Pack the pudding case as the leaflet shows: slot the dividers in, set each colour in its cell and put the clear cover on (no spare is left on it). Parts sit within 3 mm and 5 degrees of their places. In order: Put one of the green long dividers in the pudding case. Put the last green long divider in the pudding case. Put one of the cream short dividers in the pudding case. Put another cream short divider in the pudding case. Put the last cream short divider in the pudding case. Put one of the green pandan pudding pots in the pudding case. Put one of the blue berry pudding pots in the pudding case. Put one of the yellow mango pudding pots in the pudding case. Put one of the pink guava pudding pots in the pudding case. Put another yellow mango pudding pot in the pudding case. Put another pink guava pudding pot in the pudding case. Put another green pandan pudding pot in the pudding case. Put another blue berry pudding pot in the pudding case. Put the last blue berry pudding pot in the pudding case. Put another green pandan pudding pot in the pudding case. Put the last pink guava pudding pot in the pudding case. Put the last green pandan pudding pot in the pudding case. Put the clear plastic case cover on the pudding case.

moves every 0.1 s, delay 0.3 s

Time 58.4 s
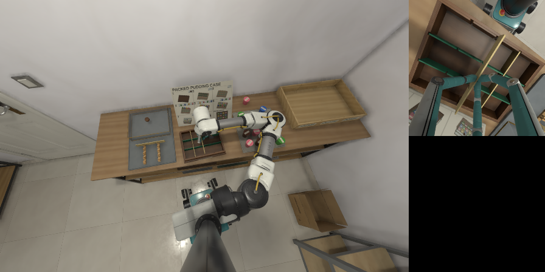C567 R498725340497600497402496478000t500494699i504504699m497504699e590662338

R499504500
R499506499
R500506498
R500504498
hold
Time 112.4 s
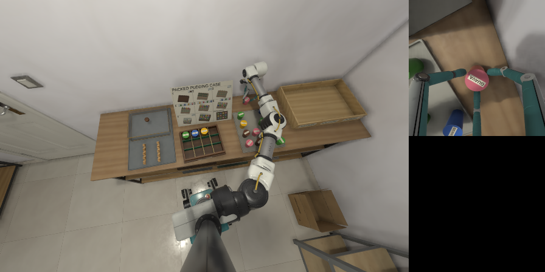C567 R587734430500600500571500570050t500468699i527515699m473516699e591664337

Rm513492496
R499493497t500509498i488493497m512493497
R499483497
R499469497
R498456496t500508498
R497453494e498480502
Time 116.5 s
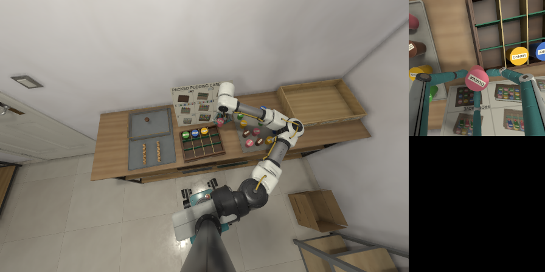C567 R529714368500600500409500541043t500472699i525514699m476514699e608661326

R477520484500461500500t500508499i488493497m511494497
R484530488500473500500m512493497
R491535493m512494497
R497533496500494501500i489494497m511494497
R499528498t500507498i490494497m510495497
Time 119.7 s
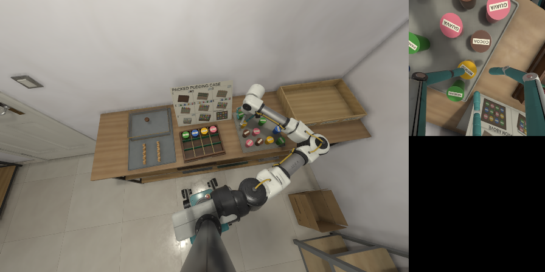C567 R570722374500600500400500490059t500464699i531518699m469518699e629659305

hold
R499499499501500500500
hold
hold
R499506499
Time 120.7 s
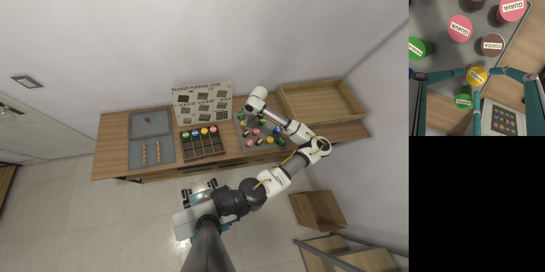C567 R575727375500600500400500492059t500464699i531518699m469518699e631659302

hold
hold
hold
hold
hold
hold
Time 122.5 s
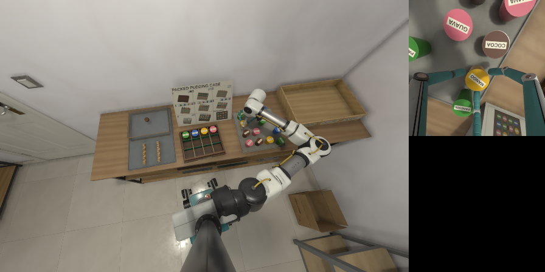C567 R575732375500600500400500492052t500467699i528516699m472516699e630660302

Rt500510498i487492497m513493497
Ri487492496m513493496
R499493499i487493497
R499484499i488493497m511493497
R498472499t500508498i489494497m510494497
R497461498
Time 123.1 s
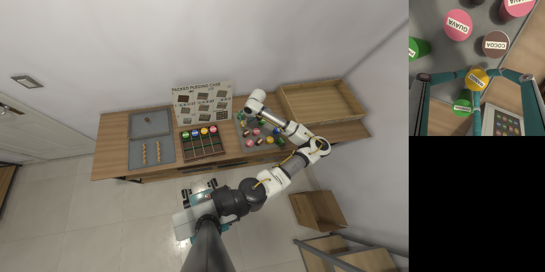C567 R575732375500600500400500492043t500471699i525514699m476514699e630660302

R495458497i490494497
R492463496t500507498e498492504
R492475496
R494486497
Rt500509498i488493497m511494497
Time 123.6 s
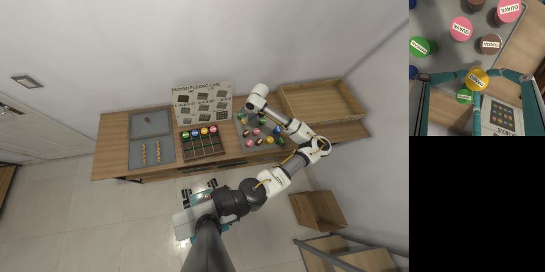C567 R574720375500600500400500492043t500472699i525514699m476514699e630659302

R499497498m511493497
hold
hold
R490494495m512493497
R479490491500499500500
R462490484500497500500
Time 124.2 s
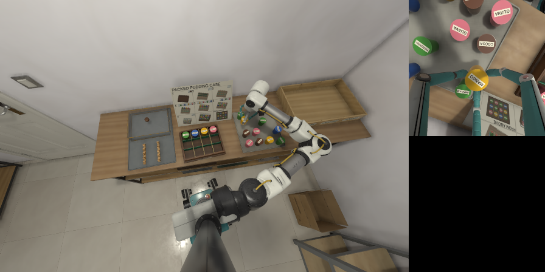C567 R572716374500600500400500492043t500471698i525514699m476513699e629657304

R449492479500496500500
R439496474500495500500
R434497472500494500500
R431498471500493500500
R431498471499493500500e470505533
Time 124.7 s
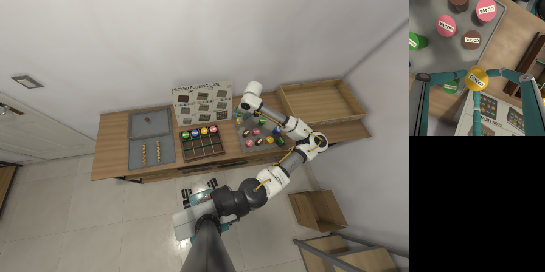C567 R561714370500600500401500489043t500471698i525514699m476513699e627657307

R431499471499493500500e468504533
R431499471500494501500
R431499471500494501500
R431498471500494501500
R431498471500493500500
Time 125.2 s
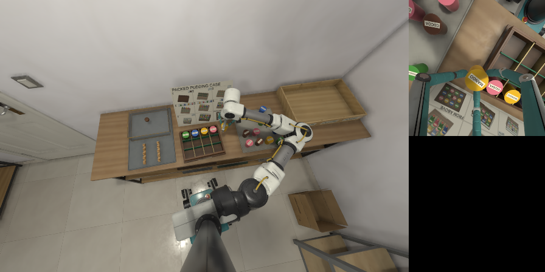C567 R534714359501600500402501480043t500471698i525514699m476513699e616660320

R431499471500493500500e449497532
R432499470500493500500e446489530
R432498471500494501500e444488527
R432498471500494501500e441493524
R433500471500494501500
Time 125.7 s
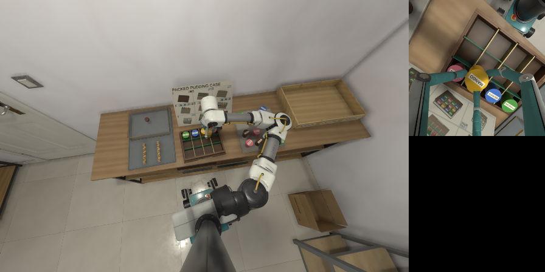C567 R506714348501600500404501471043t500471698i525514699m476513699e596662335

R439510474500494501500
R447522477500495500500
R465532484
R481535491500498501500
R494532496500499501500
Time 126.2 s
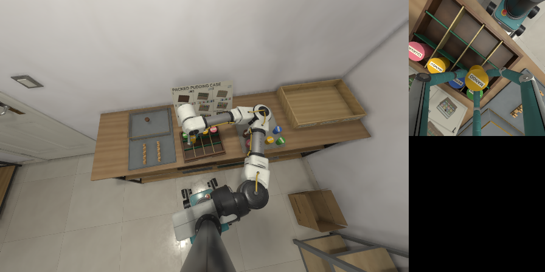C567 R481715337500600500407500463043t500471698i525514699m476513699e572659345

R499526498
R500517498
hold
hold
R499500499
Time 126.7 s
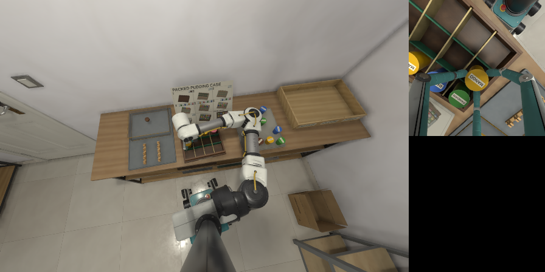C567 R475728334500600500408500461043t500471698i525514699m476513699e564667346

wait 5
R499500499
hold
hold
Rt500504500i494496499m505497499
R500499498t500501500i500500501m500500501
R500498498t500499500i501501500m499501500
R500496499t500499500i501501500m499501500
R500488499t500498499i502501499m499501499
R502478500t500497500i502501500m498501500
R517473502t500495500i504502500m495503500
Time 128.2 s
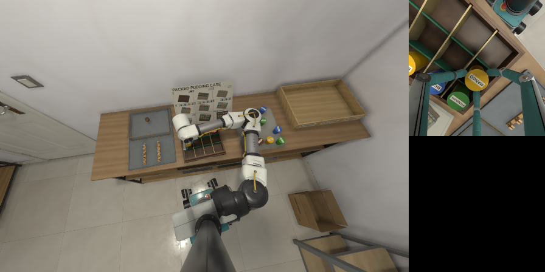C567 R474729334500600500408500461046t500470699i526515700m475514700e564668345

R535475505500501500500t500496501
R552483509500502500500
R563491511e565492481
R568496512500502499500i501501500e571493475
R569498512500502499500
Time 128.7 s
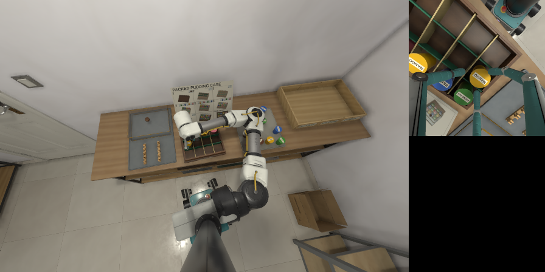C567 R479723335500600500408500461057t500465699i530517699m470517699e569664345

R569498512500502499500
R569499511500502499500
R570499512500502499500
R570499512500502499500
R570498512500502499500
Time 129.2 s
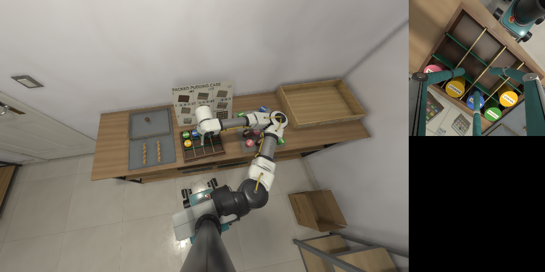C567 R505721341499600500407500463059t500464699i531518699m469518699e595662336

R570499512500502499500
R569498512500502500500
R569498513500502500500
R569498512500502500500
R570499512500502499500
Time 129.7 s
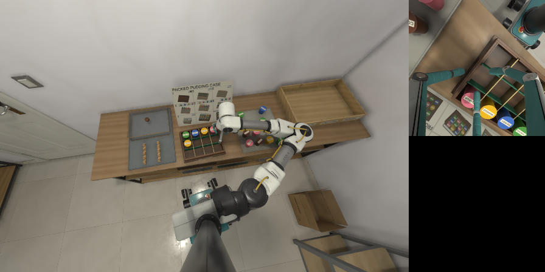C567 R533721346500600500406500466059t500464699i531518699m469518699e619660318

R570499512501502499500
R570499512501502499500
R570498512501502499500
R569498513500502499500
R566501512500502499500e513493467
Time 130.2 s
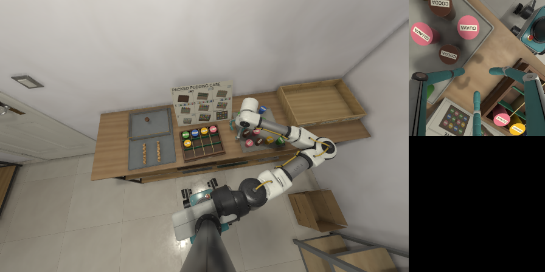C567 R558721351499600500405499468059t500464699i531518699m469518699e634656297

R561505511500502499500e511498472
R547509508e507499479
R531512505
R516510502
hold
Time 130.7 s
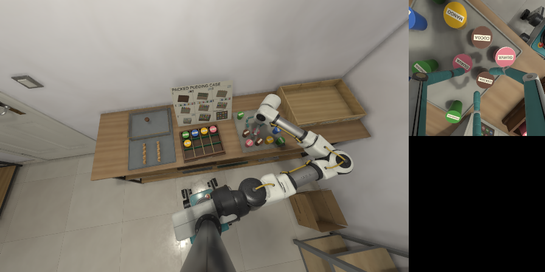C567 R588721357500600499404500471059t500464699i531518699m469518699e640652282

R501501499
hold
hold
hold
hold
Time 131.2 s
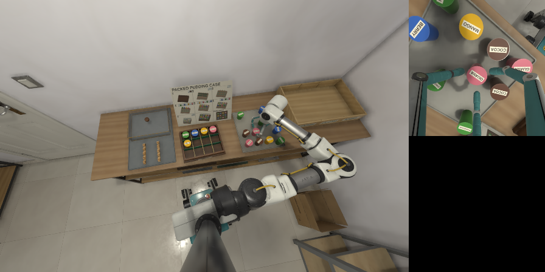C567 R596725359500600500404500472059t500464699i531518699m469518699e641652279

R499498499
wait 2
R498506499
R498513499501501501500
R498519499
R499518499
R499512499500500500500
R499506499
